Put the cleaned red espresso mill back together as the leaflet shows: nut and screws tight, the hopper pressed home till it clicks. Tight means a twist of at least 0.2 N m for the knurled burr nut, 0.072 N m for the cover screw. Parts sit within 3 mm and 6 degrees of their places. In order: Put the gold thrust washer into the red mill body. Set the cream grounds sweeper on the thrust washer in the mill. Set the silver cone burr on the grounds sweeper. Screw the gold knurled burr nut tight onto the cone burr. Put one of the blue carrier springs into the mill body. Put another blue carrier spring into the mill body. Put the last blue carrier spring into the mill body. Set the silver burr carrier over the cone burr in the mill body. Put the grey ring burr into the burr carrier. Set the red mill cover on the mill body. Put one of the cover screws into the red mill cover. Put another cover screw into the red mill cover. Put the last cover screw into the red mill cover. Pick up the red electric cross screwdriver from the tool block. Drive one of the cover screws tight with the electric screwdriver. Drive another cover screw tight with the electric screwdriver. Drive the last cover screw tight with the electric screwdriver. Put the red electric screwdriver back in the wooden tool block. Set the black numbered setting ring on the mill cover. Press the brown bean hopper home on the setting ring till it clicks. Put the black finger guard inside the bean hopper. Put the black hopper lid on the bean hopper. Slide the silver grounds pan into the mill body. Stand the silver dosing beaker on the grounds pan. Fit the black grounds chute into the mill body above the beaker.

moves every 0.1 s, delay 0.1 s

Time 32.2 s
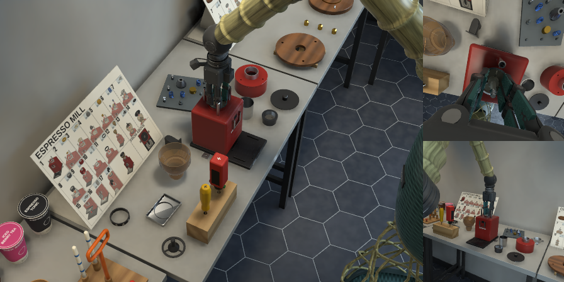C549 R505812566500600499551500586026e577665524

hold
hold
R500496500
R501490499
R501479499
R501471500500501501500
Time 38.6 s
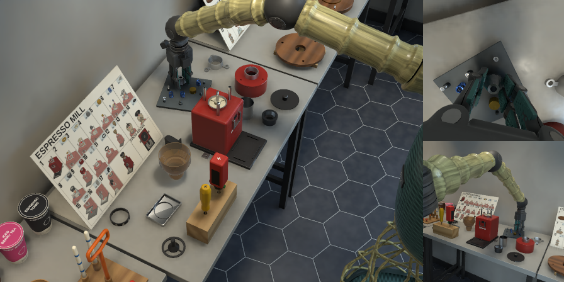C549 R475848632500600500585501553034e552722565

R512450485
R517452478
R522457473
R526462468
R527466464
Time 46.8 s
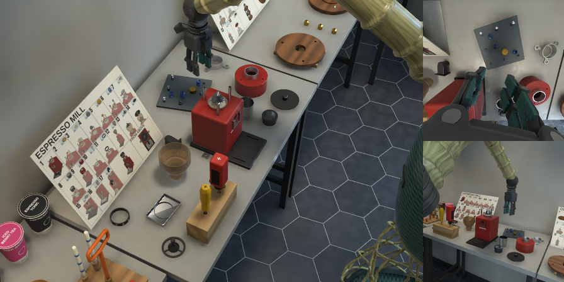C549 R490817610500600499570500571042e565685550

R489543530501495501500
R490543525501495501500
R492541517501495501500
R495537511501496501500
R497530505500497501500
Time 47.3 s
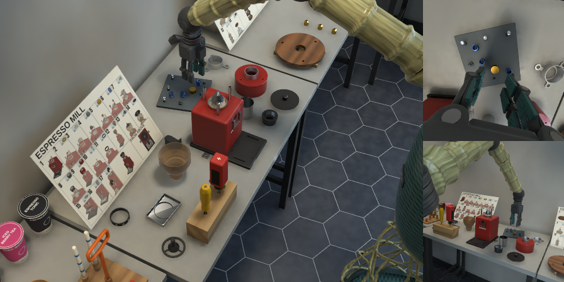C549 R485839622500600500564500577042e559704563

R499523502500498501500
R500515500
R500509499501499500500
R500504499
hold
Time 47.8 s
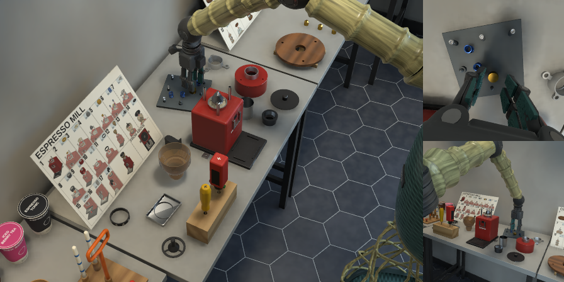C549 R485847623500600500562500578042e557710565

hold
R500499500
hold
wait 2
R500503500500500500490
R500508500
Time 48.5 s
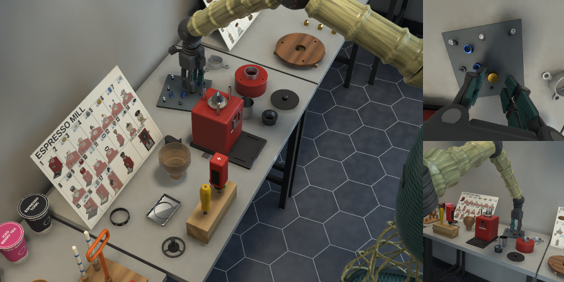C549 R485847623500600500562500578036e557710565

R499514500
R499517500
R500515500
R500509500
hold
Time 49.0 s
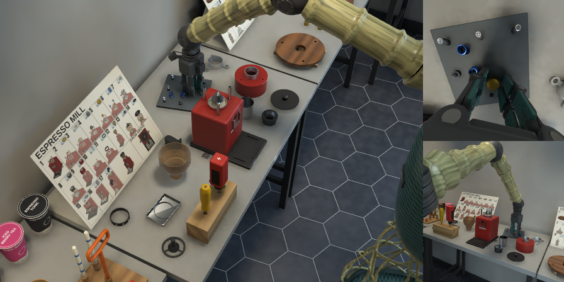C549 R485854623500600500562500578032e555715567

hold
R500500499500500500485
hold
hold
hold
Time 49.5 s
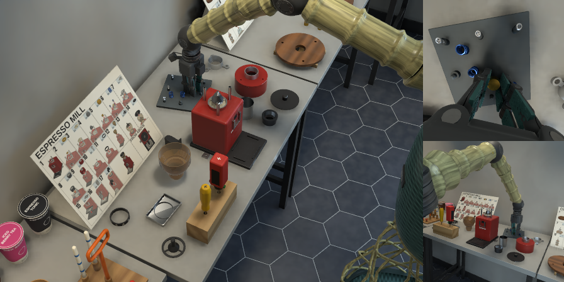C549 R485855623500600500562500578021e555716567

hold
R500499500500500500495
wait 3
R501494499500499500500
R501487499500498500500
R501476498500494500500
R502467497500489500500e509476496
R505459493500485500500
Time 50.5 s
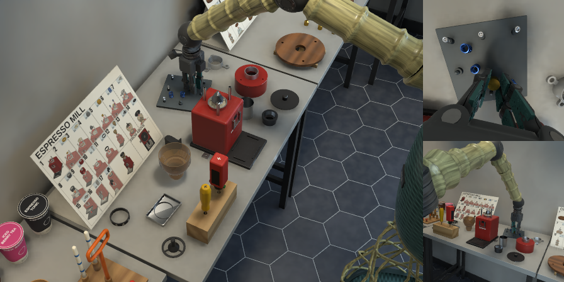C549 R485846623500600500555500584021e558708566

R509456488500483499500
R512456483500482499500
R515459478500481499500
R518462473500481500500
R522464470499482499500
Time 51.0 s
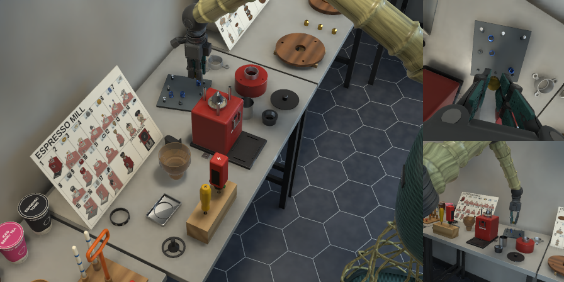C549 R491826615499600501527500596021e569686562

R524466467499482499500
R524468465500481499500
R525468465500481499500
R524468464500482499500
R520470463500482499500
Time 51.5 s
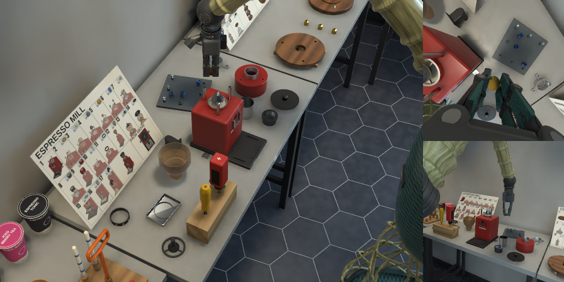C549 R504808597499600500492499600021e585666554

R515474461499481499500
R506480460499482499500
R499485459500484499500
R494490462500486499500e503492483
R492493467500487500500e500495487
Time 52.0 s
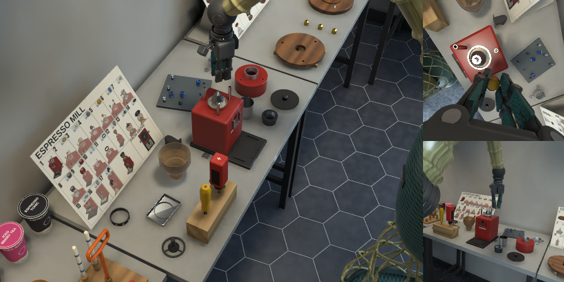C549 R508796576500600501461499592021e593656546

R494498475499490500500e499499493
R497503485499493500500e498501499
R499506493499495500500
R499505497500497500500
R500503499500498500500
